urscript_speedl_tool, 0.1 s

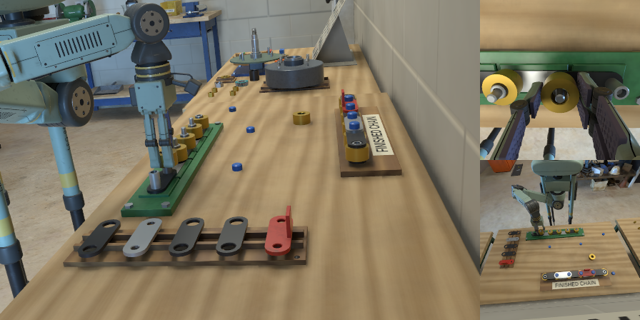R -173 316 968, 0 100 0, -14 0 -99, 42. Base. Camera 380, -3 33 94, 100 9 0

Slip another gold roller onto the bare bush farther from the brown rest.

speedl(in_tool([0.001, 0.005, 0.053, 0.00, 0.00, 0.00]), a=5)
rq_move(187)
set_base([0.000, 0.000, 0.00])
